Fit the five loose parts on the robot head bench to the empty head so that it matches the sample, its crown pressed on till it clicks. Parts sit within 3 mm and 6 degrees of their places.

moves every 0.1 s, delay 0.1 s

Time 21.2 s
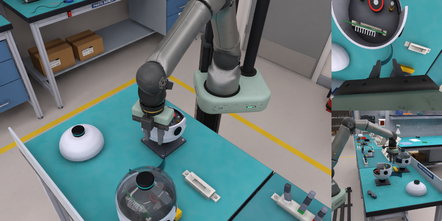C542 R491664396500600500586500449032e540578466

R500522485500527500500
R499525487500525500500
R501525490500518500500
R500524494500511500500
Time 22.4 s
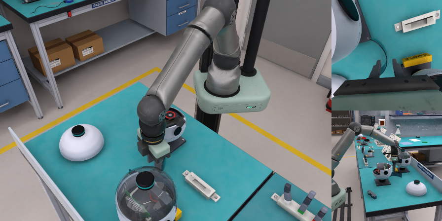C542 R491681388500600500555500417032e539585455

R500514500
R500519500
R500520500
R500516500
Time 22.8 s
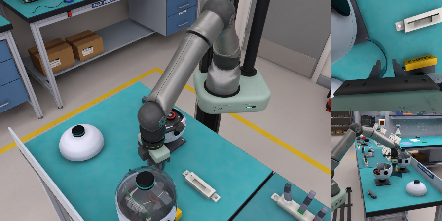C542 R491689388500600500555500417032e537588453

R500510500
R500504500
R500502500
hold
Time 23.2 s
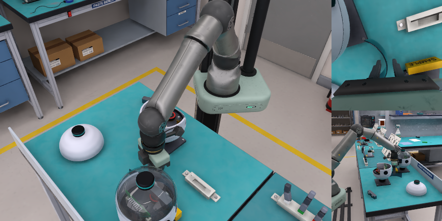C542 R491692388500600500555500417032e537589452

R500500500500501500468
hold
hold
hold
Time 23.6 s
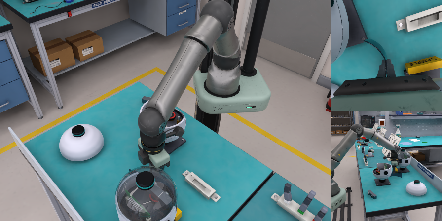C542 R491692388500600500554500416003e537589452

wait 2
R500493500
R500485500
R500476500
R500471500
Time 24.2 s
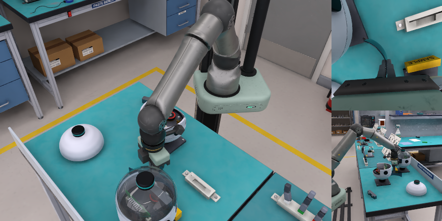C542 R491687388500600500554500416003e538587454

R500470500
R500470500
R500470500
R500469500
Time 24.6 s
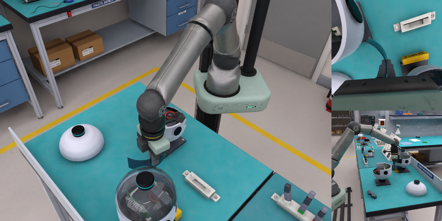C542 R491674388500600500554500416003e540583458

R500470500
R500470500
R500470500
R500470500500499500500
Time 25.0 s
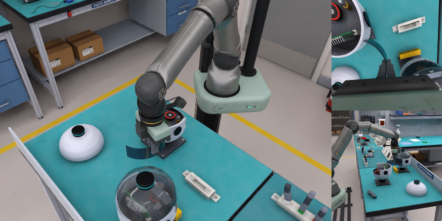C542 R491660388500600500554500416003e541580461

R501470503500497500500
R503471507500493500500
R506477514500485500500
R508483522500478500500
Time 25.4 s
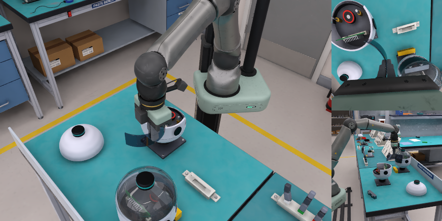C542 R492647390500600500562500421003e543577466

R509489527500475500500
R511494527500474500500
R511498528501473500500
R511500528501473500500
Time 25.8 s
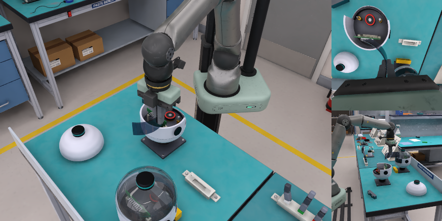C542 R496643402500600499587500451003e547570478

R510502528500474500500
R511502528500474500500
R511503529501473500500
R511503529501473500500
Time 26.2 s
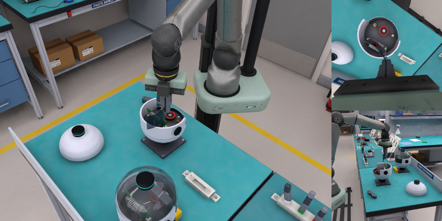C542 R501644415500600500599500490003e551566490

R511503528500474500500
R511503528500474500500
R511503528501474500500
R510503528501474500500
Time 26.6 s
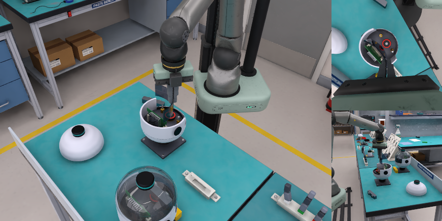C542 R506646427500600500595501530003e556563501

R510504528500474499500
R510507527500475499500
R508514520500481500500
R505521513500488500500
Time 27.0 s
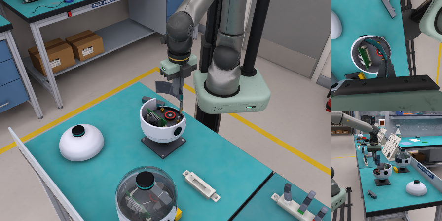C542 R511649439500600500577500564003e561562510

R502526506500494500500
R500527502
R500521500
R500512500
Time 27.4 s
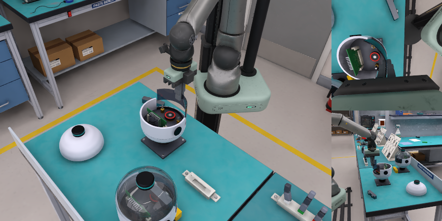C542 R512660442500600500572500570003e560562507

R500505499
R500502500
R500501500
R500500500
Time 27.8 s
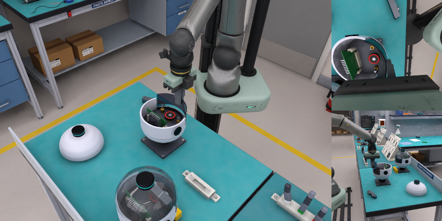C542 R512662442500600500572500570003e559562507

hold
hold
R499503499
R498506498500501500500
R498507499
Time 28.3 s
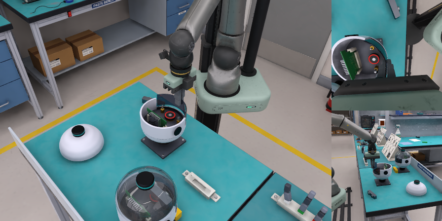C542 R511663441500600500572500569003e559562506

R499507500
R500508500
R500508500
hold
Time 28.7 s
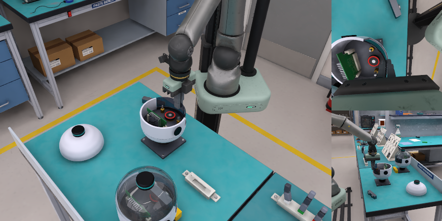C542 R511667441500600500572500569003e558563504

hold
R500501500
hold
R500501500500500500513
hold
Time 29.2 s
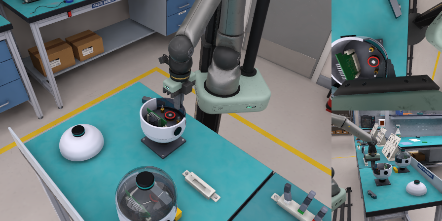C542 R511667441500600500572500569016e558563504

hold
hold
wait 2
R500493500
R500485500
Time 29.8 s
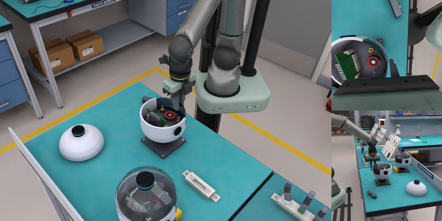C542 R511665441500600500572500569016e558563505

R500476501
R498472503501499500500
R492477512501497500500
R485488523500494500534
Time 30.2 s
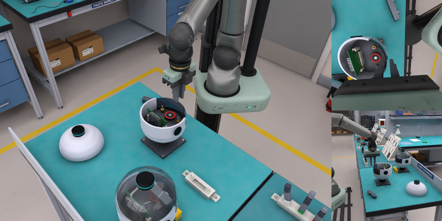C542 R508655445500600500570500572016e561562510

R480502532500492500500
R477514536500490500500
R477523537500489500500
R478527536500489500500
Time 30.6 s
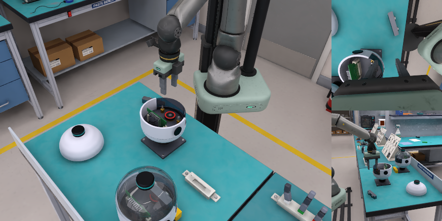C542 R500660459500600500560500580050e561562513

R478529535500490500500
R479531534500490500500
R480533532501490500500
R482535528501491501500
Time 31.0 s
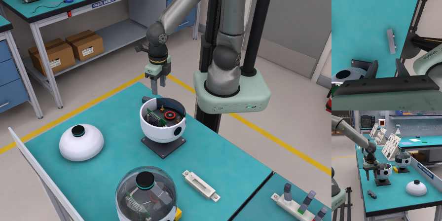C542 R490676476501600500545500589050e555562508

R487533521500493501500
R492528513500496500500
R496520506500498500500
R498512502
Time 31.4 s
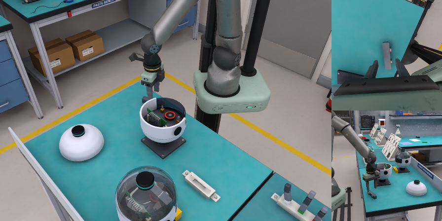C542 R487687481501600500540500592050e547564501

R500505500
R500502499
hold
hold
